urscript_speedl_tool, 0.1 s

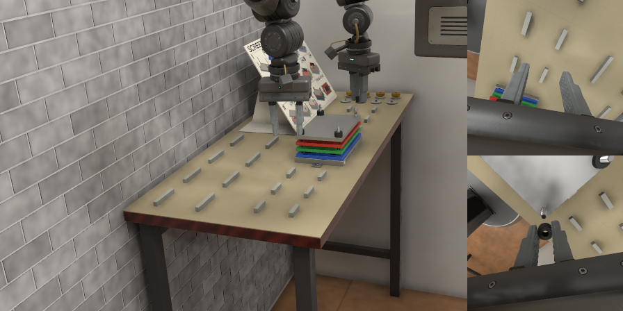R 304 440 1578, 0 100 0, -57 0 82, 19. L 87 427 1298, 0 100 0, -97 0 26, 44. Base. Camera 569, -3 35 94, 100 9 0

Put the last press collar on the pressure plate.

speedl(in_tool([0.068, 0.006, 0.023, 0.00, 0.00, 0.00]), a=5) # right
rq_move(221) # right
speedl(in_tool([0.000, 0.000, 0.000, 0.00, 0.00, 0.00]), a=5) # left
rq_move(154) # left
set_base([0.000, 0.000, 0.00])
